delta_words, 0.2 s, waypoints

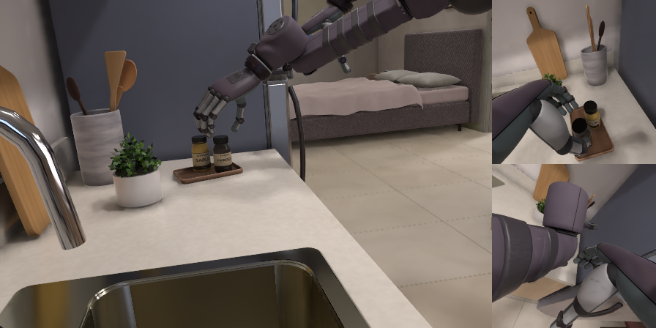R 169 73 1051, 0 100 0, -100 0 10, 114, tips 15 -24 137, 21 109 141, 4 109 141, -13 110 136, -28 111 118. L -75 177 983, -27 92 27, 87 12 48, 58, tips 15 -5 140, 21 -78 141, 4 -78 141, -12 -79 136, -27 -81 121. Camera 288, -2 27 96, 100 8 0

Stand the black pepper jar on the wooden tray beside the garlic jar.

R right 0 tipaway 0 L right 13 up 50 near 6 tipaway 0 open 1t500500500i500500500m500500500r500500500l500500500
